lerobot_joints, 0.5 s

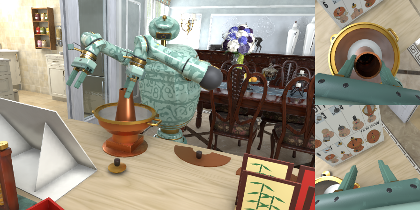R joints 129 20 -104 92 -125 87 -132, 634 -65 1042, 57 1 -82, 1 -100 0, 55. L joints 104 42 -68 114 126 -116 77, 514 140 1023, 28 -19 -94, -54 -84 1, 57. Torso joints 224. Base. Camera 1098 810 1234, -73 -62 -28, -66 75 5
{"right_j1.pos": 128.8, "right_j2.pos": 20.2, "right_j3.pos": -103.7, "right_j4.pos": 91.6, "right_j5.pos": -125.1, "right_j6.pos": 86.8, "right_j7.pos": -131.7, "right_grip.pos": 50, "left_j1.pos": 103.7, "left_j2.pos": 41.9, "left_j3.pos": -67.7, "left_j4.pos": 114.0, "left_j5.pos": 126.2, "left_j6.pos": -116.2, "left_j7.pos": 77.3, "left_grip.pos": 52, "t1.pos": 223.5, "forward.pos": 0.0, "left.pos": 0.0, "turn_left.pos": 0.0}

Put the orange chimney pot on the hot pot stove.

{"right_j1.pos": 128.7, "right_j2.pos": 20.2, "right_j3.pos": -103.8, "right_j4.pos": 91.5, "right_j5.pos": -125.2, "right_j6.pos": 86.7, "right_j7.pos": -131.7, "right_grip.pos": 50, "left_j1.pos": 103.4, "left_j2.pos": 41.9, "left_j3.pos": -67.5, "left_j4.pos": 114.0, "left_j5.pos": 126.1, "left_j6.pos": -116.2, "left_j7.pos": 76.9, "left_grip.pos": 83, "t1.pos": 223.9, "forward.pos": 0.1, "left.pos": 0.1, "turn_left.pos": 0.0}
